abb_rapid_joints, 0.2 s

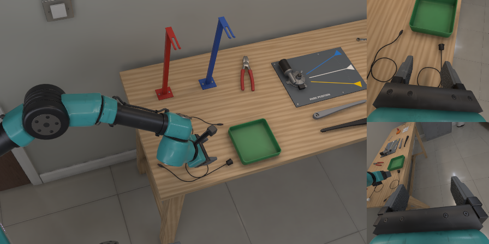R joints 2 6 141 27 -44 153, 486 -373 212, 90 -23 -37, -30 -95 -13, 94. L joints -23 62 63 115 -27 50, 806 -122 90, 73 -10 -68, -25 -96 -13, 62. Camera 292 -488 1267, 38 36 -85, 78 -62 8
T_ROB_R: MoveAbsJ [1.6,5.9,141.0,27.1,-43.9,153.2], vmax, fine, tool0;
T_ROB_R: g_MoveTo 94.0;
T_ROB_L: MoveAbsJ [-23.5,62.1,63.4,114.7,-27.2,49.7], vmax, fine, tool0;
T_ROB_L: g_MoveTo 62.1;

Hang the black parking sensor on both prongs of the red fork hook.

T_ROB_R: MoveAbsJ [1.6,5.9,141.0,27.0,-43.9,153.3], vmax, fine, tool0;
T_ROB_L: MoveAbsJ [-22.8,69.5,49.9,128.4,-31.5,39.1], vmax, fine, tool0;
